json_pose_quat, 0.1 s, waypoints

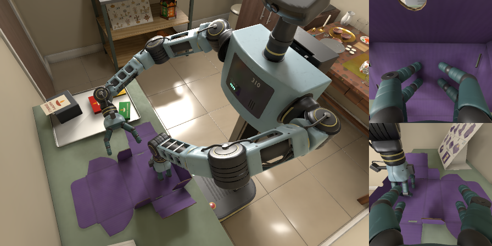R 533 -131 931, -1 91 -41, 100 1 0, 107, tips 18 -62 131, 19 61 131, -19 61 131, -19 -61 131. L 429 -12 818, 0 0 -100, 4 100 0, 30, tips 19 22 131, 19 -24 131, -19 -23 131, -19 23 131. Base. Camera 586 358 1723, -33 -49 -81, -88 48 7
{"right": {"position": [0.533, -0.131, 0.931], "rotation": [0.387, -0.590, -0.596, -0.383], "gripper": 0.107, "thumb": [0.018, -0.062, 0.131], "index": [0.019, 0.061, 0.131], "middle": [-0.019, 0.061, 0.131], "ring": [-0.019, -0.061, 0.131]}, "left": {"position": [0.429, -0.012, 0.818], "rotation": [0.001, 0.019, 1.000, 0.002], "gripper": 0.030, "thumb": [0.019, 0.022, 0.131], "index": [0.019, -0.024, 0.131], "middle": [-0.019, -0.023, 0.131], "ring": [-0.019, 0.023, 0.131]}, "base": [0.000, 0.000, 0.000]}

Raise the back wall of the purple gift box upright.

{"right": {"position": [0.536, -0.129, 0.920], "rotation": [0.431, -0.660, -0.498, -0.362], "ring": [-0.019, -0.061, 0.132]}, "left": {"position": [0.429, -0.012, 0.806], "rotation": [0.003, 0.021, 1.000, -0.001], "gripper": 0.041, "thumb": [0.018, 0.025, 0.132], "index": [0.019, -0.032, 0.132], "middle": [-0.019, -0.029, 0.133], "ring": [-0.019, 0.025, 0.132]}}
